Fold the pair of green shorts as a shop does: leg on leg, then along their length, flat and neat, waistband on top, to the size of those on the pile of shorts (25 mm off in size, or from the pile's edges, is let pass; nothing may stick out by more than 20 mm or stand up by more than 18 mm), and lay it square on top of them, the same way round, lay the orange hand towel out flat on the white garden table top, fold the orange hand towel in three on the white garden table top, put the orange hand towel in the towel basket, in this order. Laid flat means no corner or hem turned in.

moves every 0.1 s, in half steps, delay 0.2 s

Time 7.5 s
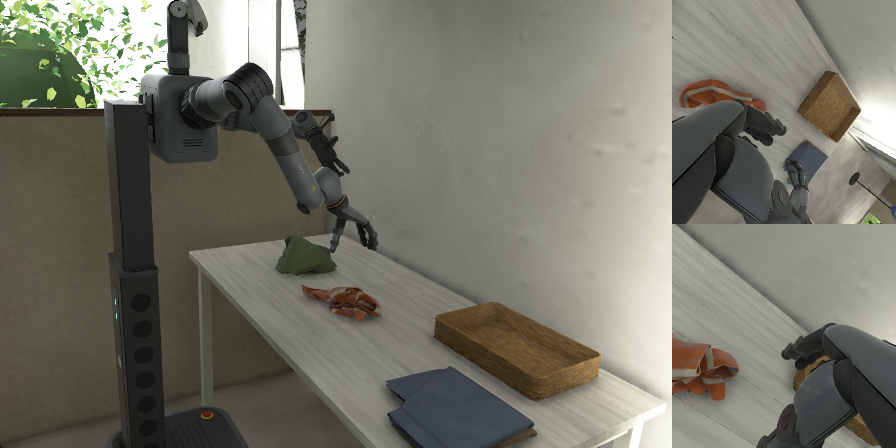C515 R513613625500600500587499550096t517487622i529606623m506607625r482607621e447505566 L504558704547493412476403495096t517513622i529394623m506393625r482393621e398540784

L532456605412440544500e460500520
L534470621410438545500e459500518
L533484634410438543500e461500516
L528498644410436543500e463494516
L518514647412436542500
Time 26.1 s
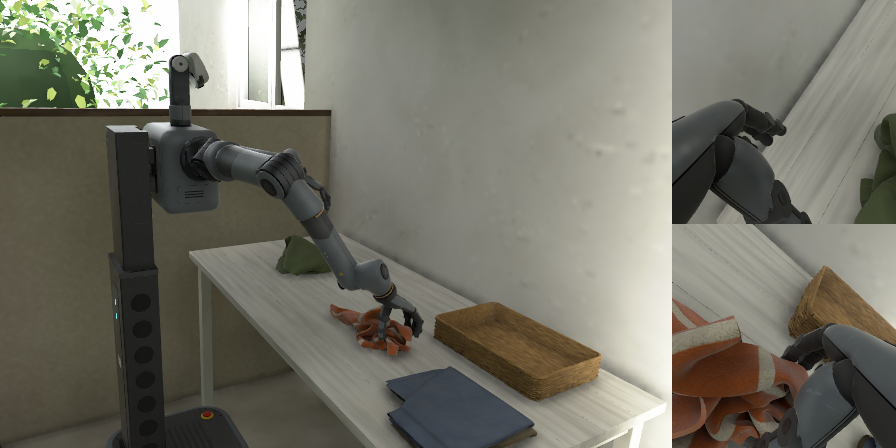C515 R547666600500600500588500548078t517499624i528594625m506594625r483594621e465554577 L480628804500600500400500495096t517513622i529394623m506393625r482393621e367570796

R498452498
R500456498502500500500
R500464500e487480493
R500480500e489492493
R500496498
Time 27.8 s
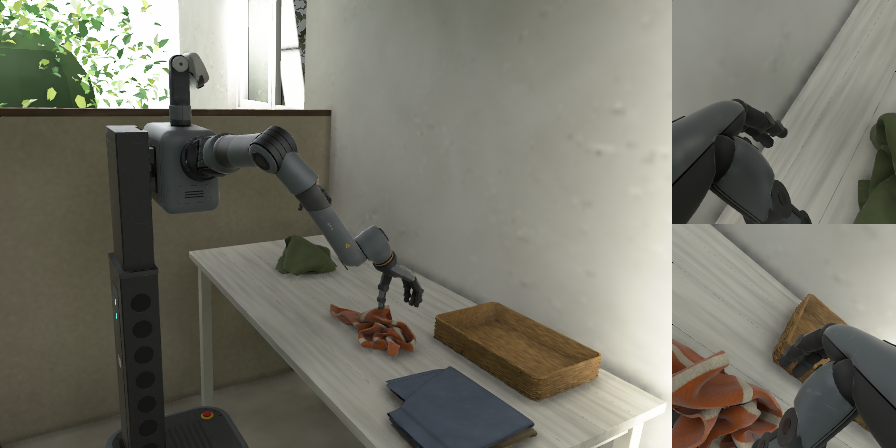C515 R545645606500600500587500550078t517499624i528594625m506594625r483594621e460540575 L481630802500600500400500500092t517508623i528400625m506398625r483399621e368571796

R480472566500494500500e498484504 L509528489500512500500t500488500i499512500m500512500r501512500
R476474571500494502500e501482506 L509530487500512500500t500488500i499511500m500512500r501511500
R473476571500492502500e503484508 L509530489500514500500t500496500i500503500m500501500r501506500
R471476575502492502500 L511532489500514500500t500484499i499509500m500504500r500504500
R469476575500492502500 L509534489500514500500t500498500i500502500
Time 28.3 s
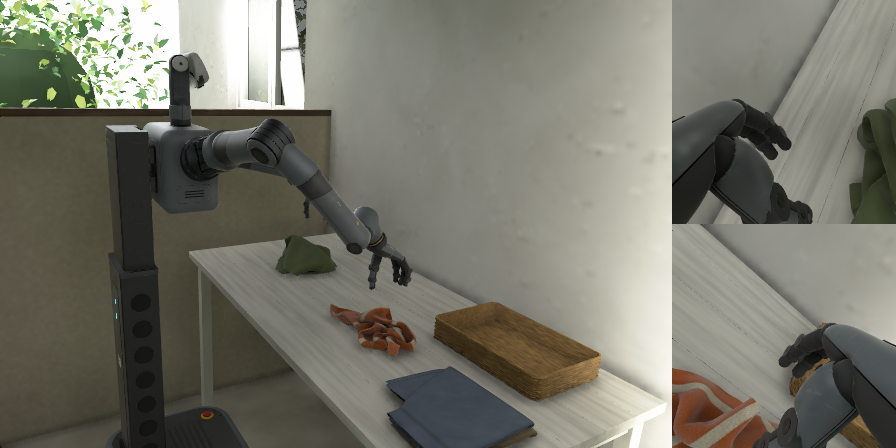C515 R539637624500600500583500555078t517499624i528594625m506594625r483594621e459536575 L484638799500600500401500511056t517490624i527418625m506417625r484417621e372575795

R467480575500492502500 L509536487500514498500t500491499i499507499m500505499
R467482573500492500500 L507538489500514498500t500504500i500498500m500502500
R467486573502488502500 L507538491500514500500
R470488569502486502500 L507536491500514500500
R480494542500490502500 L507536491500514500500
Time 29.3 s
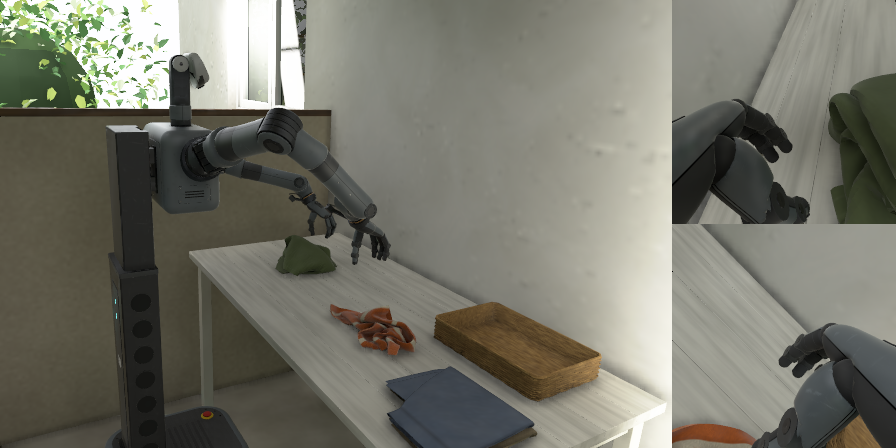C515 R527630652499600500575501566078t517499624i528594625m506594625r483594621e464529582 L489655794500600500406500535049t517486623i527420625m506420625r484420621e382583789

L500506500
L502518496
L503534490
L503544490
L501548490
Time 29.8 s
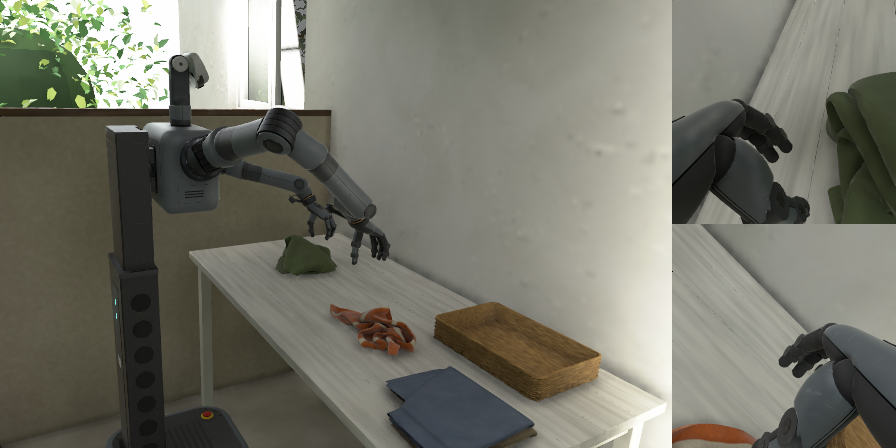C515 R526630652499600500575500566078t517499624i528594625m506594625r483594621e464529582 L488657793500600500406500535050t517486623i527420625m506420625r484420621e383584789

L497550494
L498552496
L496548496
L496540498e509510489
L498522500
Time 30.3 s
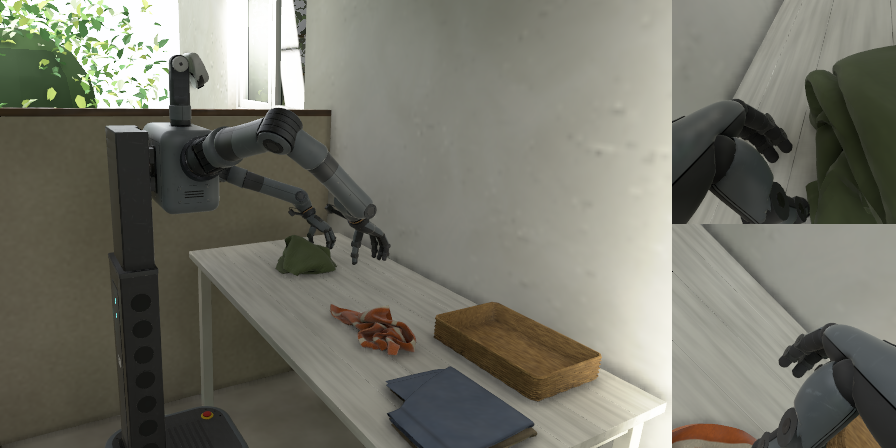C515 R527630652499600500575500566078t517499624i528594625m506594625r483594621e464529582 L488671791500600500406500535050t517486623i527420625m506420625r484420621e386590784

L498508500
hold
hold
hold
L502504500
L502508500
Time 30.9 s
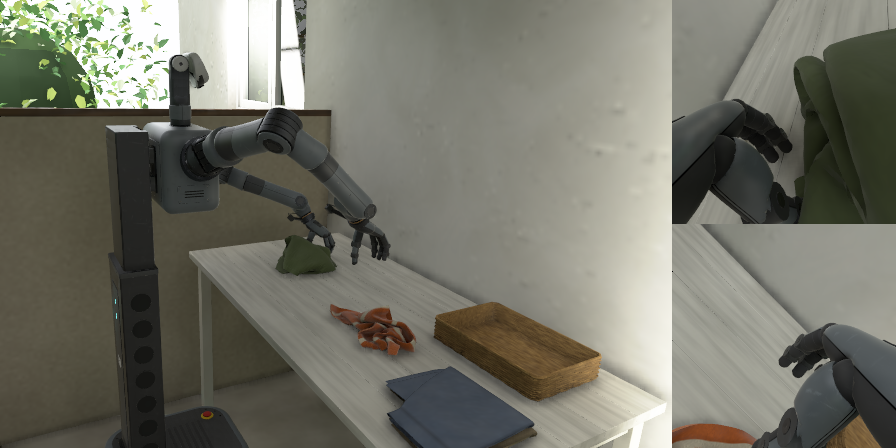C515 R526630652499600500575500566078t517499624i528594625m506594625r483594621e464529582 L488674791500600500406500535050t517486623i527420625m506420625r484420621e387591783

L502510498
L500510500
L500510500
L500510500
L500512500
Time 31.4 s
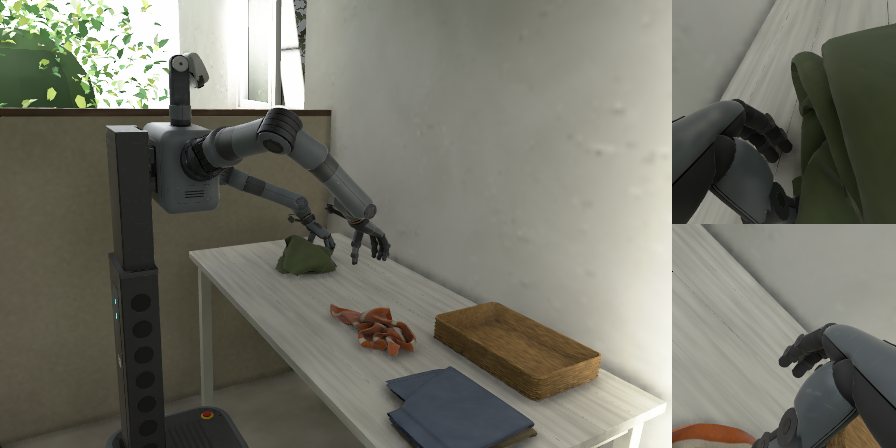C515 R527630652499600500575500566078t517499624i528594625m506594625r483594621e464529582 L488676791500600500406500535050t517486623i527420625m506420625r484420621e388592782

L500512500
L500502500
hold
hold
hold
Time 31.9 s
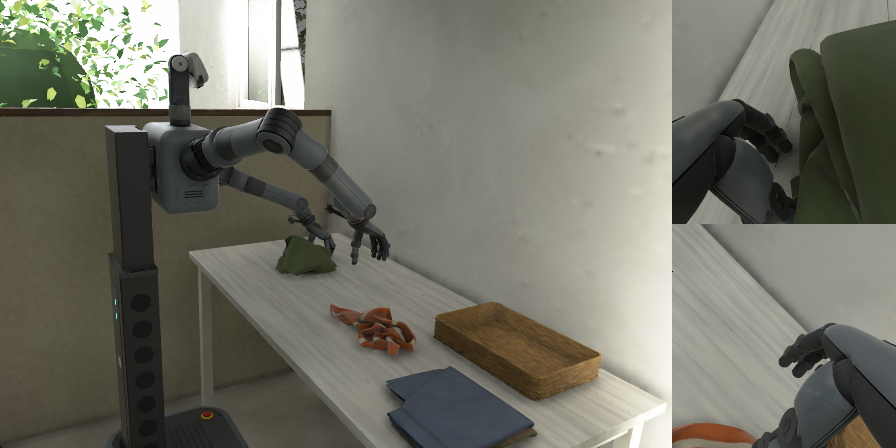C515 R526630652499600500575500566078t517499624i528594625m506594625r483594621e464529582 L488677791500600500406500535050t517487623i527420625m506420625r484420621e389593781

Lt499500500
hold
hold
L498504500
L498506500
L500508500t500499500
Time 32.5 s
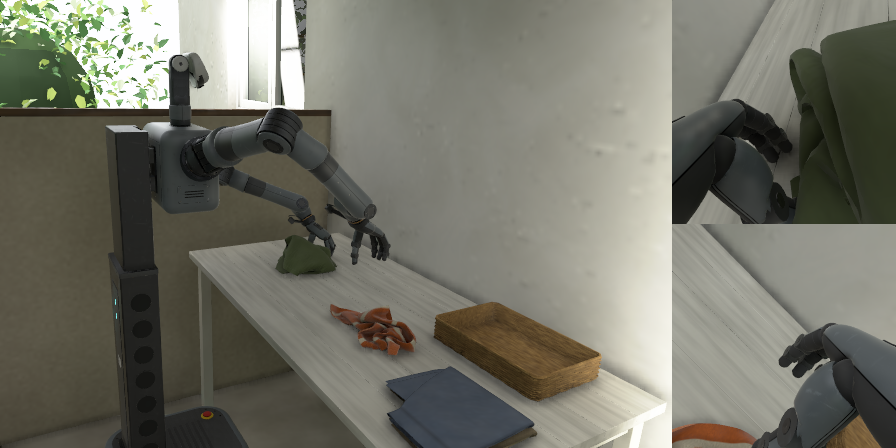C515 R527630652499600500575500566078t517499624i528594625m506594625r483594621e464529582 L488677791500600500406500535050t517487623i527420625m506420625r484420621e389593781

hold
hold
L500508500
hold
L498510500t500499501
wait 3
Lt500496500i500504500m500504500r500504500
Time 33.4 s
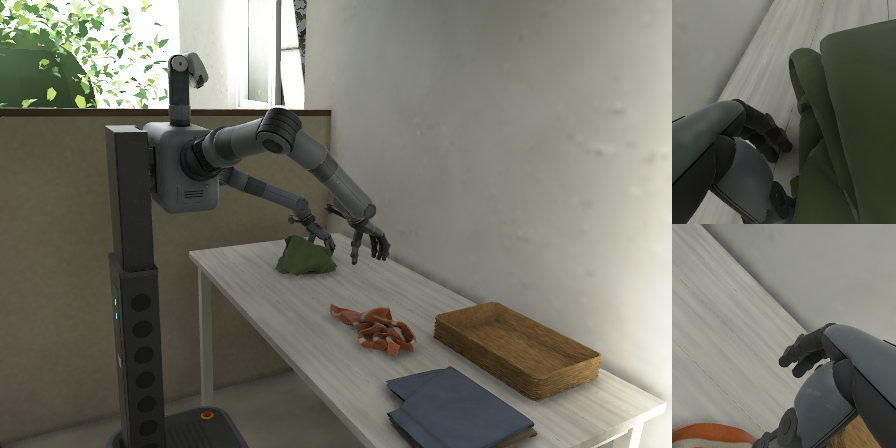C515 R526630652499600500575500566078t517499624i528594625m506594625r483594621e464529582 L488677791499600500406499535050t517486624i527420625m506420625r484420621e389593781

L498510500t500495500i500505500m500505500r500505500
Lt500495499i500505500m500505500r500505500
L500508500i499505500m500505500r500505500
Lt500495500i499505500m500505500r500505500
Lt500495500i499505500m500505500r500505500
Li499506500m500505500r500505500
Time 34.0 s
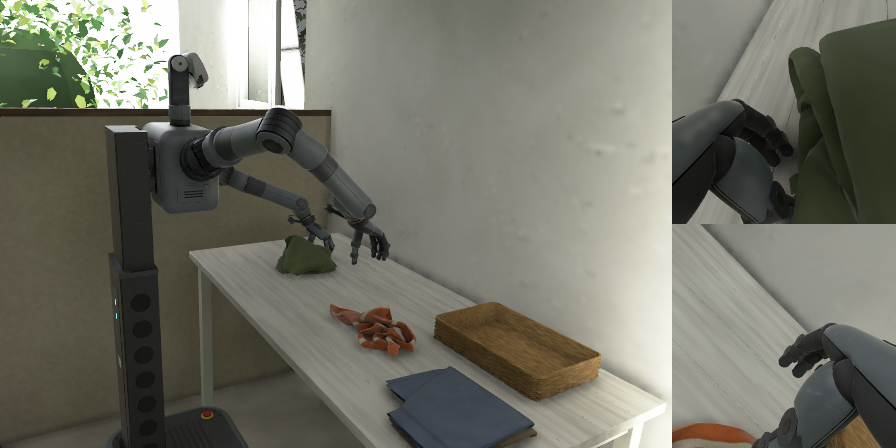C515 R526630652499600500575500566078t517499624i528594625m506594625r483594621e464529582 L488677791499600500406499535041t517484624i526427625m506426625r485426621e389593781

Lt500494500i499506500m500505500r500505500
Lt500494500i499506500m500505500r500505500
Lt500494500i499506500m500505500r500505500
Lt500493500i499506500m500505500r500505500
Lt501493500i499506500m500505500r500505500
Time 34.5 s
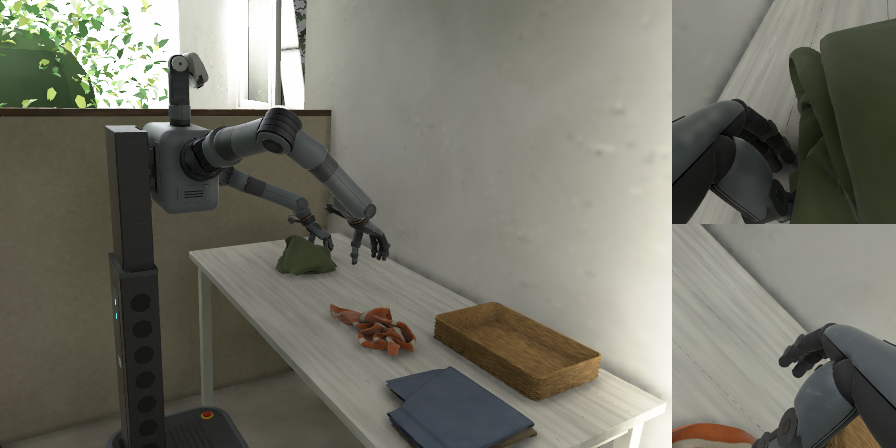C515 R526630652499600500575500566078t517499624i528594625m506594625r483594621e464529582 L488677791499600500406499535029t516481624i525435625m506434625r486434621e389593781

Lt501492500i499506500m500505500r500505500
Lt501492500i499506500m500505500r500505500
Lt500491499i499507499m500505500r500505500
Lt500491499i499507499m500505500r500506500
Lt500495499i499507499m500505500r501506500
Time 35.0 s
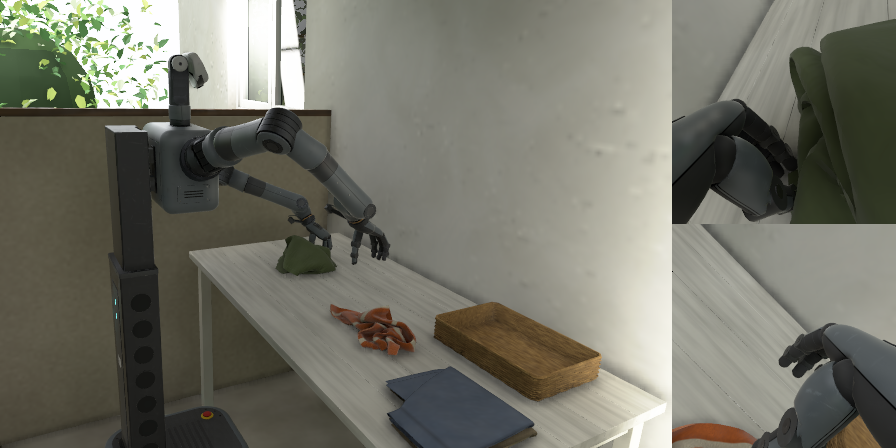C515 R526630652499600500575500566078t517499624i528594625m506594625r483594621e464529582 L488677791499600500406499535015t517474625i524444625m506442625r486441621e389593781

Lm500506500r501506500
Li500505499m500506500r501506500
Lm500506500r500505500
Lt502486496i499507497m500502498
Lt504471490i499515493m500505496
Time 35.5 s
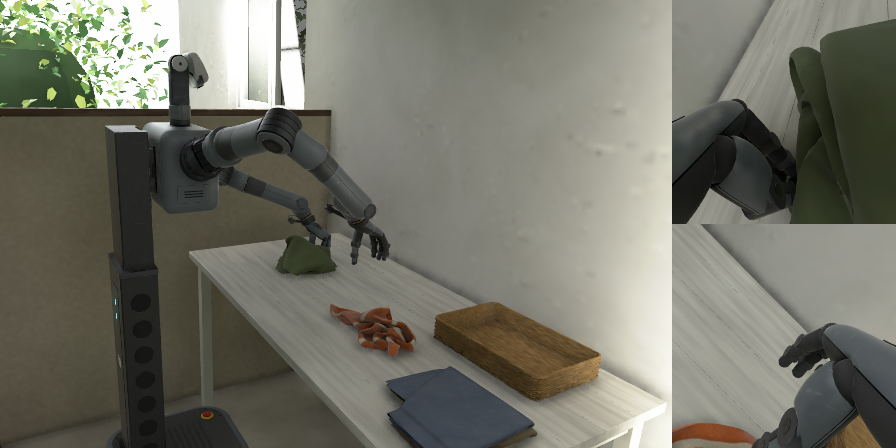C515 R526630652499600500575500566078t517499624i528594625m506594625r483594621e464529582 L488677791500600500406500535005t516471624i524450625m506450625r487450621e389593781

Lt506460482i498522489m500508494
Lt506462482i498522489
hold
L500510500t506462482i498523488m500510495
Lt506462481m500511494
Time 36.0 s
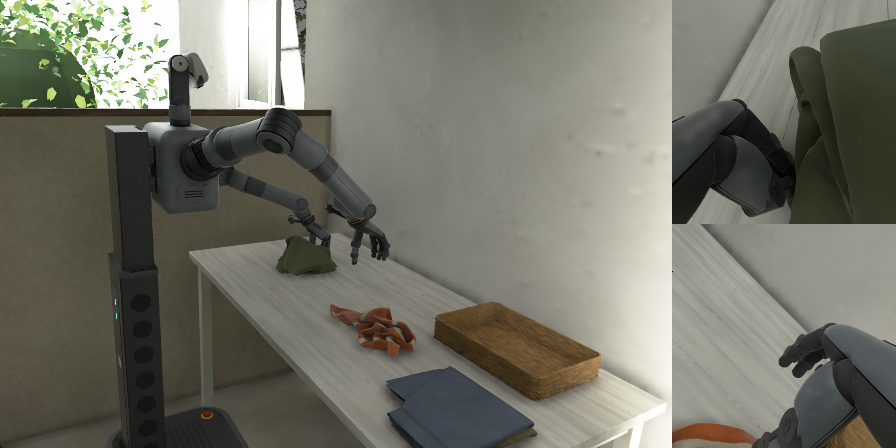C515 R526630652499600500575500566078t517499624i528594625m506594625r483594621e464529582 L488677791500600500406500535000t515466623i524451624m506451624r487452621e389593781

hold
Lt506461481
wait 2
L500502500
L502492500
L504486502m500512494
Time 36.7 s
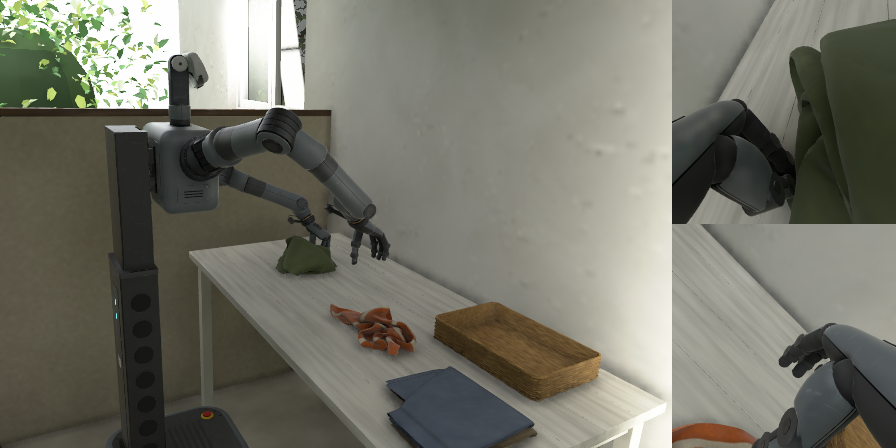C515 R526630652499600500575500566078t517499624i528594625m506594625r483594621e464529582 L488677791500600500406500535000t516466623i524451624m506451624r487452621e389593781

L504480504
L505476506
L505476508
L505480508
L505482508
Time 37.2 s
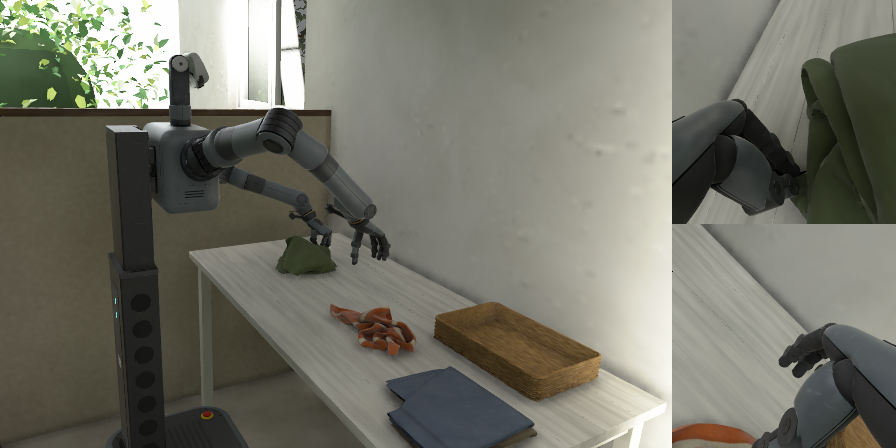C515 R526630652499600500575500566078t517499624i528594625m506594625r483594621e464529582 L489672792500600500406500535000t515465623i524451624m506451625r487452621e388591783

L505484508
L505484508
L503490506
hold
hold
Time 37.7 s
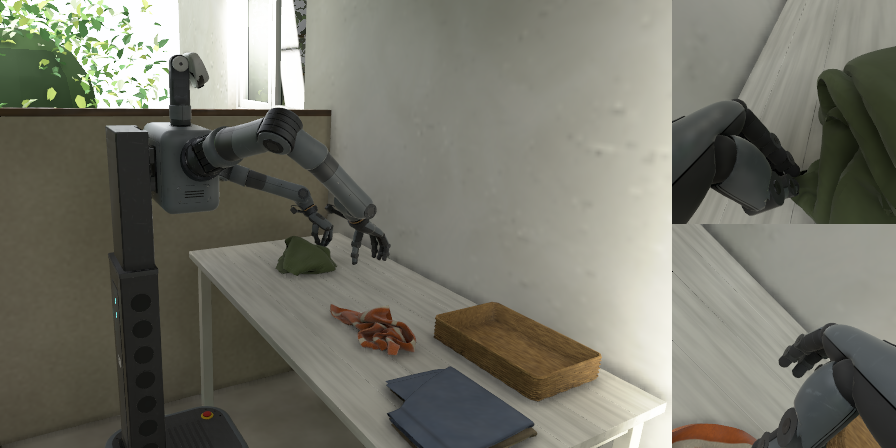C515 R527630652499600500575500566078t517499624i528594625m506594625r483594621e464529582 L490667794500600500406500535000t515465623i524451624m506451625r487452621e388589784

hold
hold
L500504500
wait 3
L500486504500498500500
L503470508500496500500
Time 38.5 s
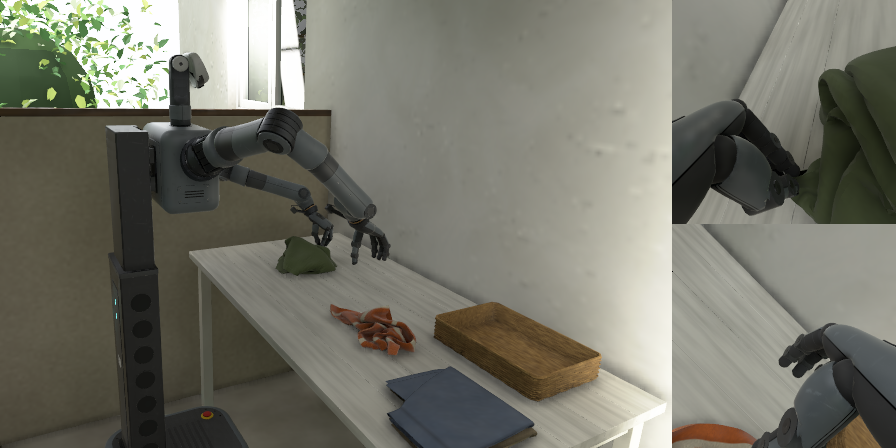C515 R527630652499600500575500566078t517499624i528594625m506594625r483594621e464529582 L490667794500600500406500535000t515465623i524451624m506451625r487452621e388589784

L503462510500494500500
L501462508500492500500
L499460508500492500500
L499458508500492500500
L499456508500492500500e488474517
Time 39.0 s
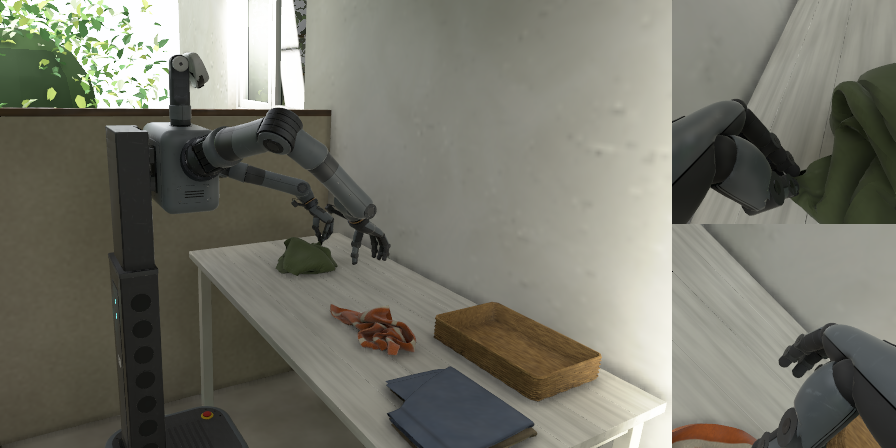C515 R527630652499600500575500566078t517499624i528594625m506594625r483594621e464529582 L491659796500600500405500531000t515465623i524451624m506451625r487452621e386586786

L499454508500492500500
L497452506500492500500
L495452507500492498500
L492450505500490496500
L488452503497490494500
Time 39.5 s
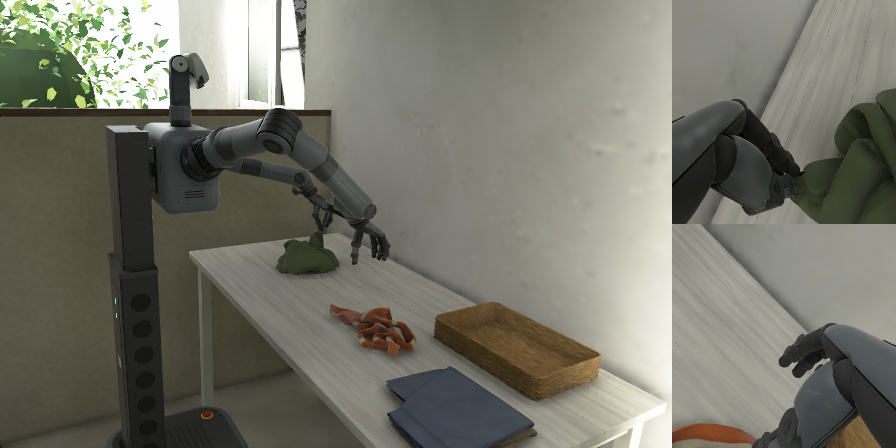C515 R527630652499600500575501566078t517499624i528594625m506594625r483594621e464530582 L490647798500600500403500523000t515465623i524451624m506451625r487452621e382579791

L482450504497490492500
L480450502499490490500
L478450500499490490500
L478450496499490492500
L475450494499490492500
